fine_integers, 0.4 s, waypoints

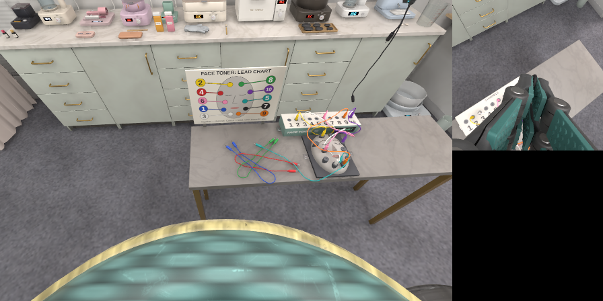R 826 -523 600, 35 -36 -87, -71 -70 0, 3. Base. Camera 124 -2 809, 60 0 -80, 0 -100 0
82595,-52297,59984,26336,-11068,7037,272,0,0,0

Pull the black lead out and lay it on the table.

80461,-37596,60181,28167,-7470,7447,0,-3,1,-4
